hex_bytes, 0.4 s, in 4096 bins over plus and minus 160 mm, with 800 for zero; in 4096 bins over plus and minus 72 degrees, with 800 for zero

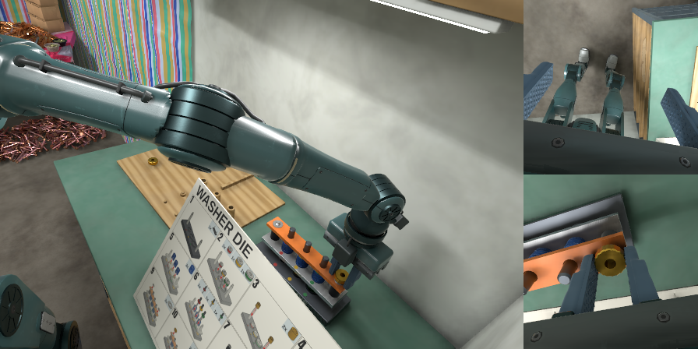R 224 520 365, 0 100 0, 61 0 -79, 28. L -684 199 699, 0 100 0, 94 0 33, 110. Base. Camera 637, 8 62 78, 99 -12 0

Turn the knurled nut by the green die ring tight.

7F47FF8018047FE8BCD55800800800800800800000800800800
